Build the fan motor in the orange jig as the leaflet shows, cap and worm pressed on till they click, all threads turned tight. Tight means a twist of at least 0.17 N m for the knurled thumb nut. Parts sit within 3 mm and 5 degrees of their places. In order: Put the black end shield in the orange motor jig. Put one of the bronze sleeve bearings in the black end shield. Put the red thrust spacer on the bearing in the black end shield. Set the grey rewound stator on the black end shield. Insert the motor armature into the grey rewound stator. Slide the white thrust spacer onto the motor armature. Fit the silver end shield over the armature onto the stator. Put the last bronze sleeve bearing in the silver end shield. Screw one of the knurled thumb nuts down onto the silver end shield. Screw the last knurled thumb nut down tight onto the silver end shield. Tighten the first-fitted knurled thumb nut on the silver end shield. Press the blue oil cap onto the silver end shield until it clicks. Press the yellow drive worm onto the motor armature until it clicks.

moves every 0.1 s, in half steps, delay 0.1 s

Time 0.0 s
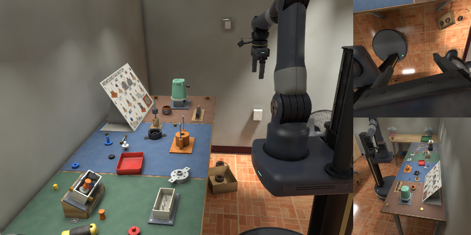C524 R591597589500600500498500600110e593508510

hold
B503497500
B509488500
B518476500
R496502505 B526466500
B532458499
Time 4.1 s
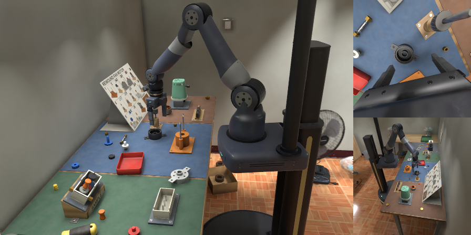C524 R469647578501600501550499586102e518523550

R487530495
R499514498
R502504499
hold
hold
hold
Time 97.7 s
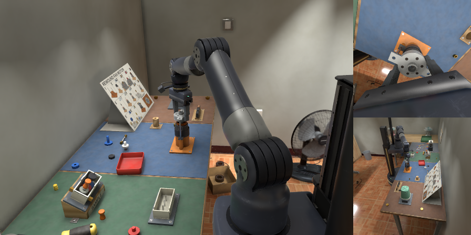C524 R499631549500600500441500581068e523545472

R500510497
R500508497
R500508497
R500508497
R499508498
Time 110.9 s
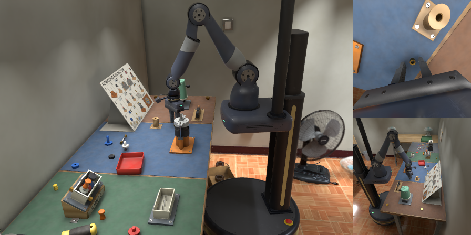C524 R491663603500600500441500581036e523525603

hold
hold
R500498500500500500464
hold
hold
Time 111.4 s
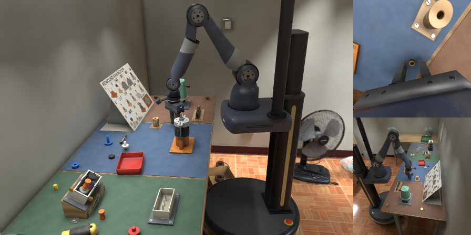C524 R491664603500600500441500581029e521526603

hold
hold
hold
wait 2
R503474498
R503448490
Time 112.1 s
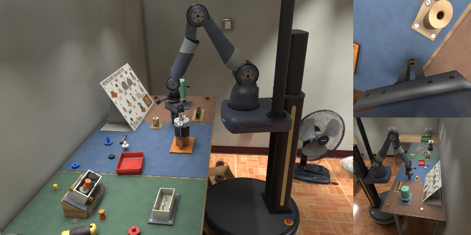C524 R491664603500600500441500581015e521526603

R505426469
R508414448
R510416431
R511426421
R511434411
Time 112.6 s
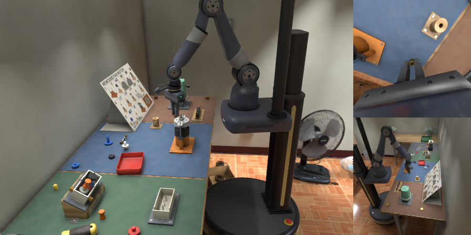C524 R492645593500600501441499581015e538515598

R513442408497500500500
R513446408
R512448406
R512448403
R512448406
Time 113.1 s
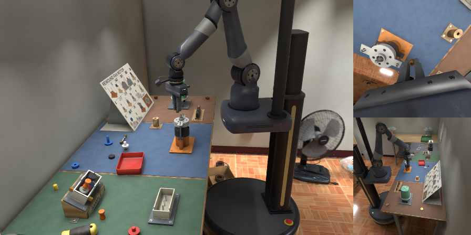C524 R495629567500600501441500581015e551511591

R512452413
R510462427
R505484452
R503504476
hold
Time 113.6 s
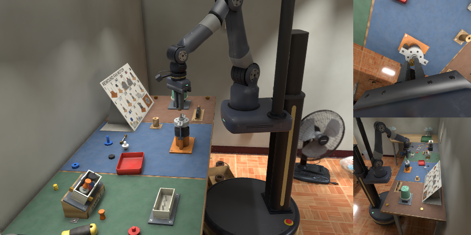C524 R497618546500600500441500581015e554511585

R500502500
hold
hold
R501498502
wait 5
R502500506
R503504508
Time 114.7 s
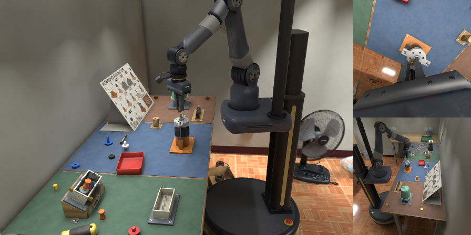C524 R497619545500600500441500581015e554511585

R502504510
R504504512
R504504512
R504504509
R502504510
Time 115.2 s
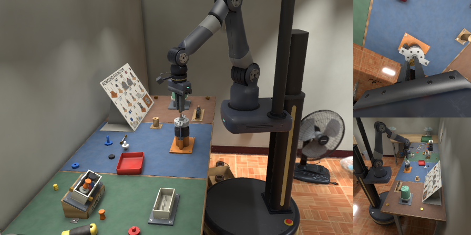C524 R498621547500600500441500581015e554511585

R502504510
R502506510
R504506509
R503506508
R501508504
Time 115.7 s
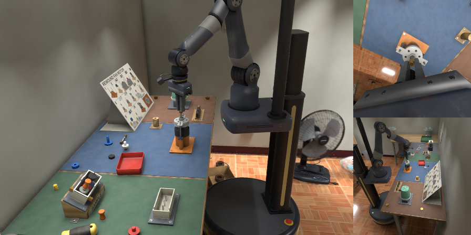C524 R499622549500600500441500581015e554511586

R501510502
R500510500
R501508502
R501508502
R501510502
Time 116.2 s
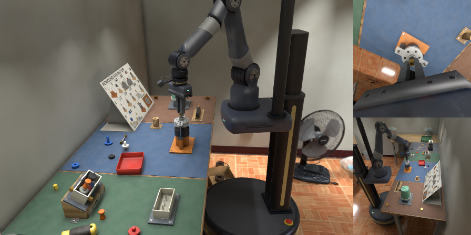C524 R499625549500600500441500581015e553511585

R501510502
R501510502
R501510502
R501510502
R501508502
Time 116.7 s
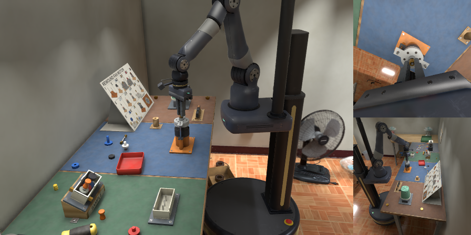C524 R499628549500600500441500581015e551512584

R500508503
R500508503
R501506502
hold
hold
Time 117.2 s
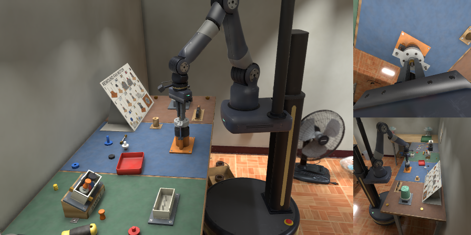C524 R499630550500600500441500581015e550513583

hold
R501498502500500500510
R501498502500500500506
hold
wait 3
R500476503
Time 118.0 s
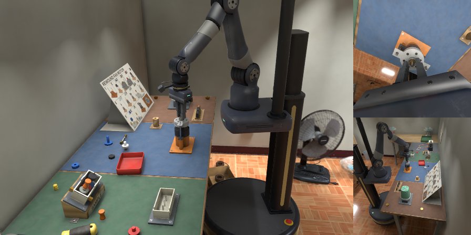C524 R499630549500600500441500581021e550513583

R500452507500500500538
R504446527
R507458551500498500500
R509484579500494500500
R511506600500490500500
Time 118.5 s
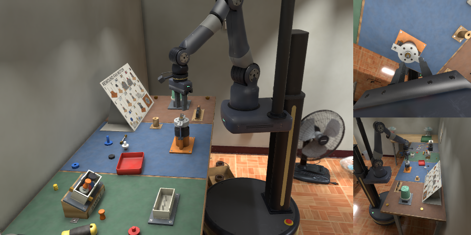C524 R499621553500600500441500581037e557509589

R514518610500490500500
R517522611500490500500
R517524608503490500500
R518524609503488500500
R520522608501488502500
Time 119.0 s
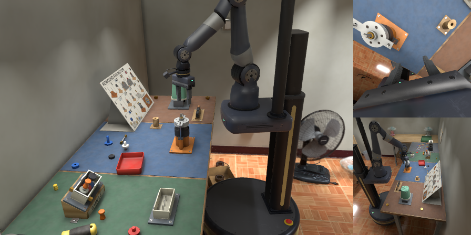C524 R503625583500600500433500575059e562507599

R520522608500490500500
R523522609502490499500
R524524610503490500500
R526524609503488500500
R527524608502488499500
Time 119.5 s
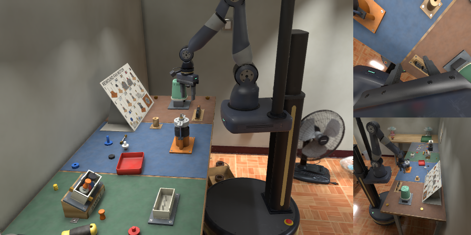C524 R509631612500600499426500567059e563507606

R528522605502490499500
R529522607503490500500
R532522607503488500500
R534522608502488499500
R533522606502490499500
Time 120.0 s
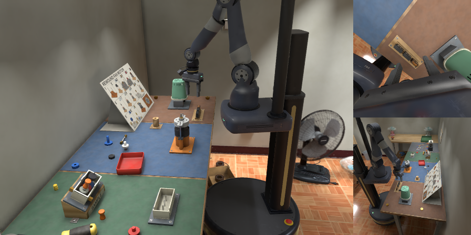C524 R518637641500600499419500559059e559509616

R535524605503490500500
R539524604503490500500
R541522606502488499500
R541522603502488499500
R543524602502490499500
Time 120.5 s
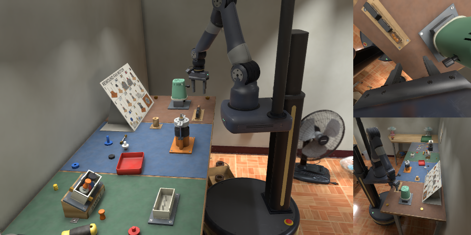C524 R528643669500600499414500551059e556514633

R543524602502490499500
R543524599502490499500
R543530592503490500500
R538536578503492500500
R523536550
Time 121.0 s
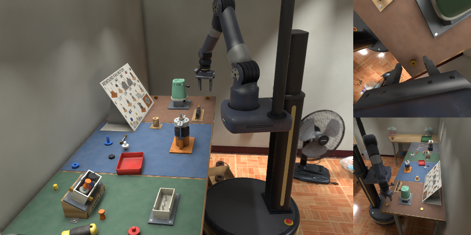C524 R540650696499600499409500542059e559522652

R509530520
R501516504502500499500
R500506500
hold
hold
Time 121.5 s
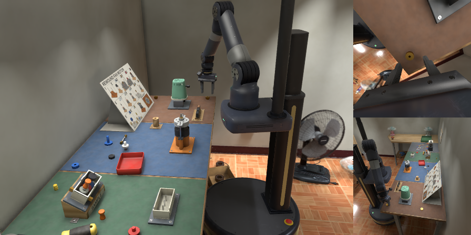C524 R543657703500600500409500541059e559527659

hold
hold
R499498498
R498498497
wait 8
R502520489500500500486
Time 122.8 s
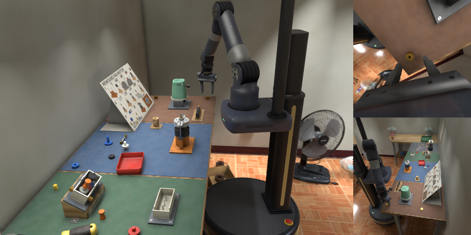C524 R543657702500600500409500541059e559527659

R502540482
R502538486
R503528493
R500516497
hold
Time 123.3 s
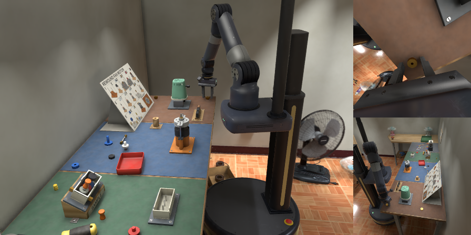C524 R543664700500600500409500541045e557531662

R500498500
R500498500500500500460
R500498500500500500460
R502500499500500500460
R502500499500500500466
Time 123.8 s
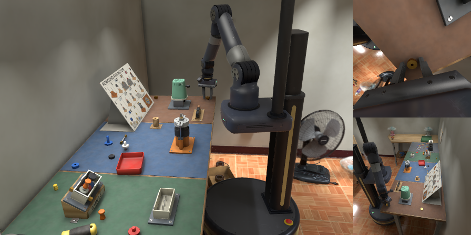C524 R543665700500600500409500541034e557531663

hold
hold
hold
hold
R497478492500498500500
R491456484500492500500
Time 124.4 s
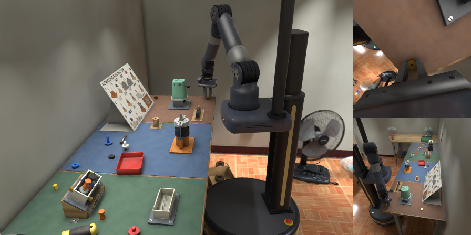C524 R543665700500600500409500541023e557531663

R480444461500482500500
R468444434500470500500
R461454413500462500500
R457468408500458500500
R458476405500456500500
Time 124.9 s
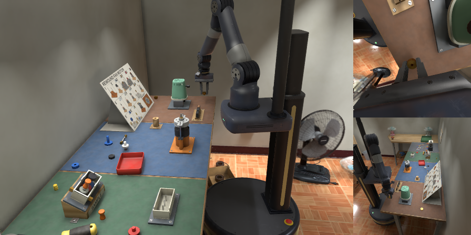C524 R535651684500600500401500517023e556521648

R460478406498456501500
R462476404498456501500
R461476403500456500500
R462478402500456500500
R464478401498456501500
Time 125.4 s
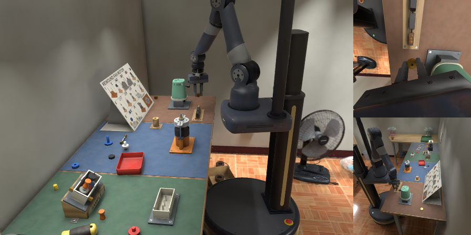C524 R525645661500600501402500479023e554513630

R464476401497456500500
R467476401497456500500
R470478401498458501500
R471478400498458501500
R471478400498456501500
